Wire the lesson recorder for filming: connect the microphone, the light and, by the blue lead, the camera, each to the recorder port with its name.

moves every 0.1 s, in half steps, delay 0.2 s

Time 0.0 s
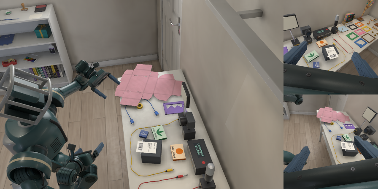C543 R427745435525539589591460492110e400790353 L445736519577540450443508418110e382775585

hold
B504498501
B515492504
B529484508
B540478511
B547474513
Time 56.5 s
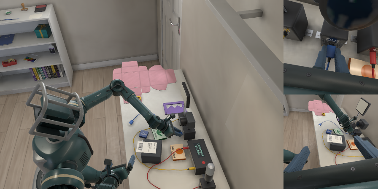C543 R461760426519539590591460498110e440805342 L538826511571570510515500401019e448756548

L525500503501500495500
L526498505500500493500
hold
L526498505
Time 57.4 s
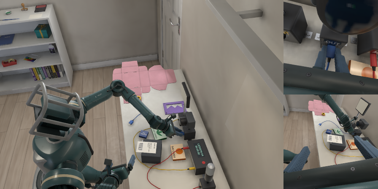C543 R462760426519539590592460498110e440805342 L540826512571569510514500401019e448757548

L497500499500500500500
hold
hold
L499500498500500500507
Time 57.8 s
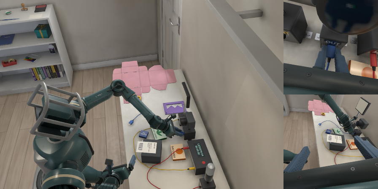C543 R462760426519539590592460498110e440805342 L540826512571569510514500401019e448757548

L500500500500500500514
hold
hold
hold
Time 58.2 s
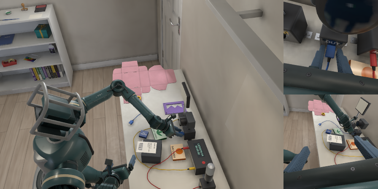C543 R462760426519539590592460498110e440805342 L540826511571569510514500401033e448757548

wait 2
L485478498
L468458498500502500500e478466525
L450454507500518500500e457462549
L439466519501536502503e437468569
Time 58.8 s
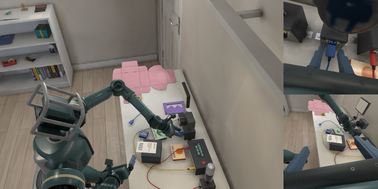C543 R462760426519539590592460498110e440805342 L539824511571569511514500401033e447756549

L439482527499548503500
L442498531499554503500e422498571
L451504527501550502500e431502556
L460502522500542500500e453484531
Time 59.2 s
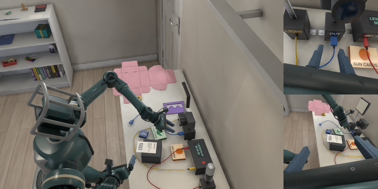C543 R462760426519539590592460498110e440805342 L527817514572569494492500400036e435749562

L465500519501538502503e468464513
L468500520501534502500e471478513
L471502518498530501500e465516524
L472502512498530501500e462544530
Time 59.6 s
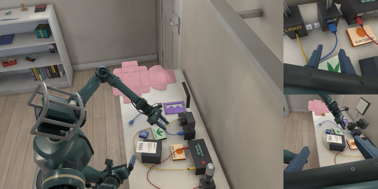C543 R462760426519539590592460498110e440805342 L517817519566569471459500409039e423746570

L472504512498530501500e461554528
L465502516498536501500e462562526
L452502522500548500500e460560522
L443502530500556500503
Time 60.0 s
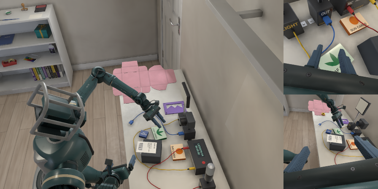C543 R462760426519539590592460498110e440805342 L511817523559569457441500419039e416752575

L442500531498560501500
L442496531497560499500
L442500531497560499500
L441502534500560500503
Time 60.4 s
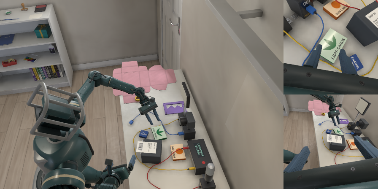C543 R462760426519539590592460498110e440805342 L500817530538569439415500447042e408762579

L441500534500560500500
L440502532500560500500
L439506535500560500500
L434514538501560502500e523498491
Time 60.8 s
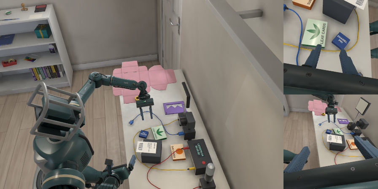C543 R462760426519539590592460498110e440805342 L487817537509568428401500489045e410764578

L427522542499560503500
L432526542499554503497
L444526534500542500500
L461520524500528500500
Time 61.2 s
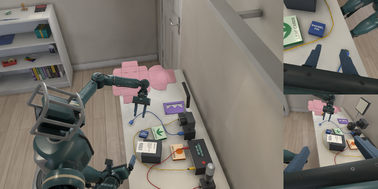C543 R462760426519539590592460498110e440805342 L473819545476568431406500533045e414765577

L481508511501514502500
L496502505
L500500500
hold
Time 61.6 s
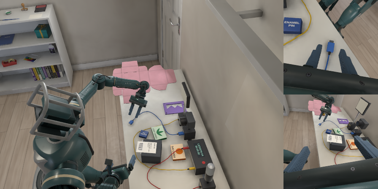C543 R462760426519539590592460498110e440805342 L464824550461568438415500553042e414766576

hold
hold
hold
L494514494500500500497
L489530486500500500493
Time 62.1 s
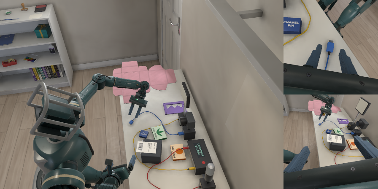C543 R462760426519539590592460498110e440805342 L464824550461568438415500553042e414766576

L484538482
L486536481500498500500
L489530486
L495522491
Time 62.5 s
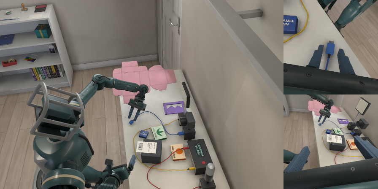C543 R462760426519539590592460498110e440805342 L462830547461568438415500553035e413768577

L498512497
hold
L499506498502500499464
hold
hold
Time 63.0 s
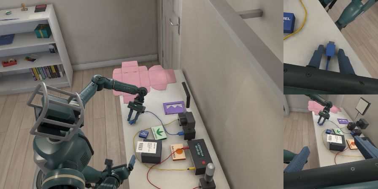C543 R462760426519539590592460498110e440805342 L460833546461568438415500552035e412769577

hold
hold
hold
hold
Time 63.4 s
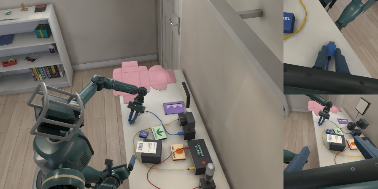C543 R462760426519539590592460498110e440805342 L460833546462569438415500552020e412769577

hold
L503478493
L507448489500498500500
L512414486499496498500e488466507
L511396484500494500500
L513390483
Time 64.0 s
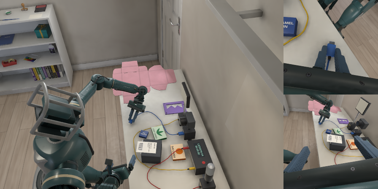C543 R462760426519539590592460498110e440805342 L461828545462569438415500552019e411767578

L515390482498494501500
L519394474498488501500
L525404464500480500500
L540440447499464498500
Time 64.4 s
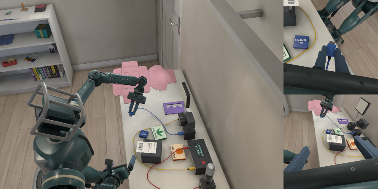C543 R462760426519539590592460498110e440805342 L464805541465569436412500548019e409760578

L553480433499448498500e490492503
L557502428500440500500e484494505
L557510425500438500500e483500506
L559512427499438498500e490502503
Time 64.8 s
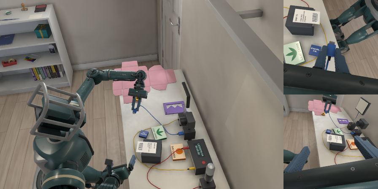C543 R462760426519539590592460498110e440805342 L472791530482569430403500524019e408757579

L560512429501438497500e494494501
L560514429502438499500
L560512429502438499500
L555512433501440497500
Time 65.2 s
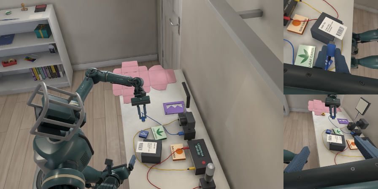C543 R462760426519539590592460498110e440805342 L485793514515569429402500479019e407756579

L551510438501444497500e540458478
L547508443501450497500
L545506447501454497500
L542508449501456497500e560476461
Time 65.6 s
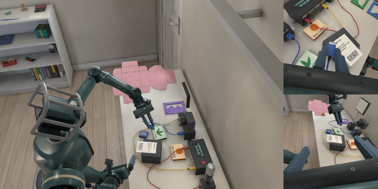C543 R462760426519539590592460498110e440805342 L496795499544569442420500440019e413750576

L542506446501452497500e571492452
L546506441499448498500
L550504437498446497500
L553506433498442497500
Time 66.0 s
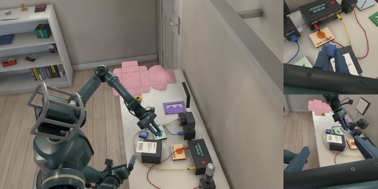C543 R462760426519539590592460498110e440805342 L505796488560569460444501417019e427744567

L554512432498440497500e591502381
L557526432499444498500e581510371
L556546442499454498500e564528379
L554572458499470498500e545546405
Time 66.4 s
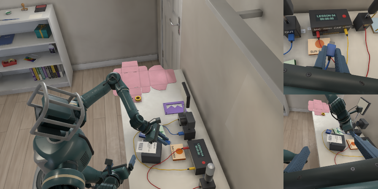C543 R462760426519539590592460498110e440805342 L517799474572568488483501401019e447744546

L552588471499482498500
L552594478500486500500
L551582483500490500500
L547558492498494501500
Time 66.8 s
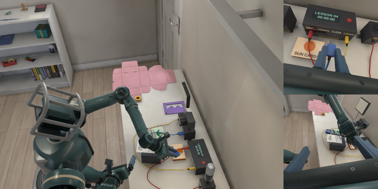C543 R462760426519539590592460498110e440805342 L529813463573568506508500400019e458753524

L538532500
L520512502
L505504501500500500500
hold
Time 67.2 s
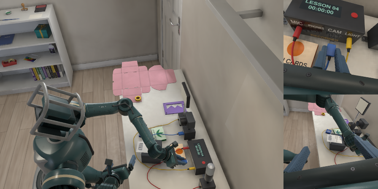C543 R462760426519539590592460498110e440805342 L539825461572568510514500401019e460763514

hold
hold
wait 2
L513500502500498500500
L525500503
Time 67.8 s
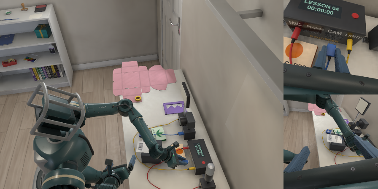C543 R462760426519539590592460498110e440805342 L540826461572568510514500401019e460764513

L523502503
L514500501499500498500
L512500500
L513500502501500497500
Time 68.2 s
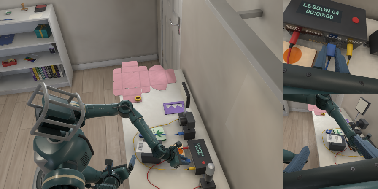C543 R462760426519539590592460498110e440805342 L544826462572568511515500401019e461765511

hold
hold
L515500505
L521500504501500497500
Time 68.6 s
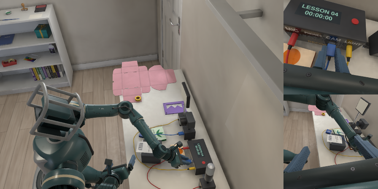C543 R462760426519539590592460498110e440805342 L545826461573568511515500401019e461765510

L526500505500500496500
L527500507
L527500507
hold
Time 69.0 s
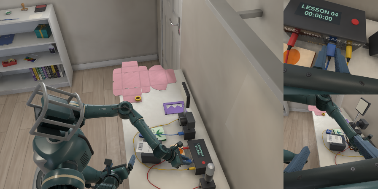C543 R462760426519539590592460498110e440805342 L545826461572568511515500401019e461766510

hold
hold
L522500505501500497500
L522498505501500502500
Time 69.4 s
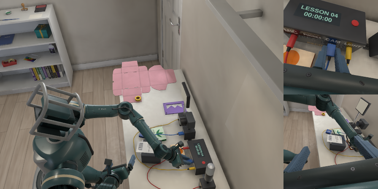C543 R462760426519539590592460498110e440805342 L546826461572568511515500401019e461766509

L522498505500502504500
L522500505498502504500
L522500505498500501500
hold
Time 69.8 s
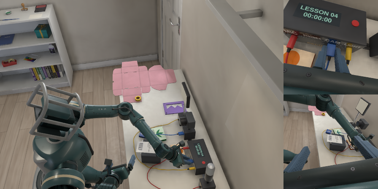C543 R462760426519539590592460498110e440805342 L546826461569571511515501401019e461766508

hold
L515500505501500497500
L509500504500500500500
L502500503
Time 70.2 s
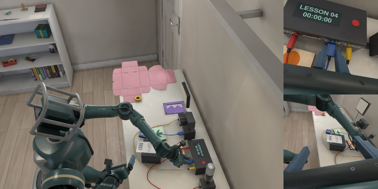C543 R462760426519539590592460498110e440805342 L546826461568573510514500401019e461766508

L497502502500498500500
L496502500501498502500
hold
hold
